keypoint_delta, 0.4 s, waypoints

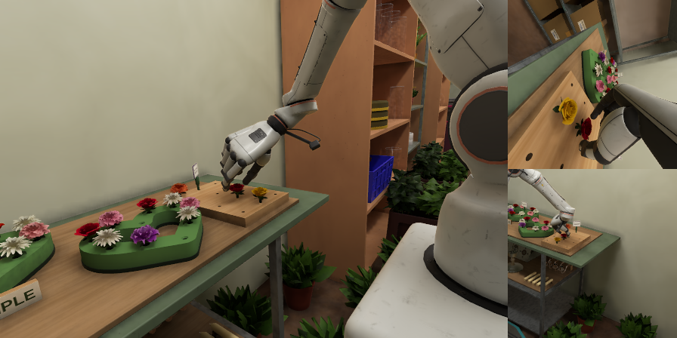R -63 232 796, -41 81 42, -72 0 -70, 35, tips 21 28 176, 21 105 178, 9 62 105, -14 57 93, -30 55 84. Base. Camera 318, -1 24 97, 100 6 0

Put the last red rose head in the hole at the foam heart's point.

R500511499497500498504500505t501505500i501496499m500500499r500500500l501501499 B500500500
